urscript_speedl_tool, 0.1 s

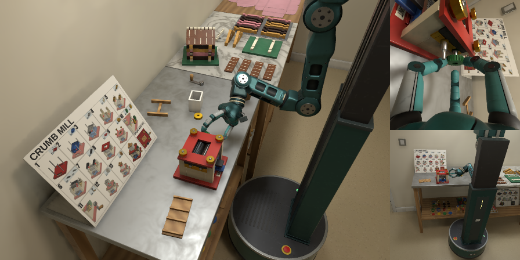R 39 757 782, -78 33 -54, -62 -56 56, 28, tips 0 -26 152, 23 13 152, -13 7 148. Base. Camera 1700, 0 69 72, 100 0 0

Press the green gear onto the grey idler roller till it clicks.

speedl(in_tool([0.006, -0.007, 0.006, 0.00, 0.00, 0.00]), a=5)
rq_move(233)
set_thumb([0.000, 0.000, 0.000])
set_index([0.000, 0.000, 0.000])
set_middle([0.000, 0.000, 0.000])
set_base([0.000, 0.000, 0.00])
